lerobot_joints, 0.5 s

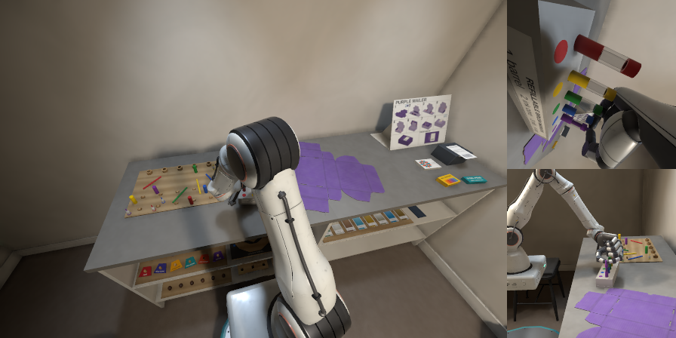R joints -19 28 120 -116 99 36, 532 -132 926, -32 -93 -21, 94 -33 3, 0, tips 25 53 154, 26 77 156, 9 63 92, -14 60 82, -31 59 74. Torso joints 448. Base. Camera 21 137 1519, 70 -17 -69, -24 -97 0
{"j1.pos": -18.8, "j2.pos": 28.1, "j3.pos": 120.4, "j4.pos": -115.9, "j5.pos": 99.5, "j6.pos": 36.4, "grip.pos": 0, "thumb_x.pos": 25.0, "thumb_y.pos": 53.2, "thumb_z.pos": 154.4, "index_x.pos": 26.3, "index_y.pos": 76.9, "index_z.pos": 156.4, "middle_x.pos": 9.4, "middle_y.pos": 63.4, "middle_z.pos": 91.7, "ring_x.pos": -13.9, "ring_y.pos": 59.7, "ring_z.pos": 81.5, "little_x.pos": -31.0, "little_y.pos": 58.7, "little_z.pos": 73.8, "t1.pos": 448.3, "forward.pos": 0.0, "left.pos": 0.0, "turn_left.pos": 0.0}

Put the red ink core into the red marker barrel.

{"j1.pos": -18.8, "j2.pos": 28.2, "j3.pos": 120.4, "j4.pos": -115.9, "j5.pos": 99.5, "j6.pos": 36.4, "grip.pos": 4, "thumb_x.pos": 25.2, "thumb_y.pos": 47.0, "thumb_z.pos": 154.4, "index_x.pos": 25.3, "index_y.pos": 86.3, "index_z.pos": 156.4, "middle_x.pos": 9.4, "middle_y.pos": 60.8, "middle_z.pos": 99.5, "ring_x.pos": -13.9, "ring_y.pos": 58.1, "ring_z.pos": 87.2, "little_x.pos": -31.2, "little_y.pos": 58.2, "little_z.pos": 79.9, "t1.pos": 448.3, "forward.pos": -0.1, "left.pos": 0.1, "turn_left.pos": 0.0}
